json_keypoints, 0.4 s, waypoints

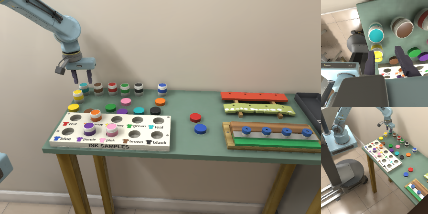R 477 -229 79, 0 -1 -100, 26 -97 1, 43. Base. Camera -274 -748 535, 80 20 -56, 24 -97 0
{"arm": {"points": [476.8, -228.2, 199.5, 468.9, -198.7, 79.3, 485.1, -259.2, 79.7]}, "base": [0.0, 0.0, 0.000]}

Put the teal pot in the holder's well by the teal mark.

{"arm": {"points": [497.7, -211.8, 187.9, 490.1, -181.6, 67.8, 507.0, -241.9, 67.9]}}
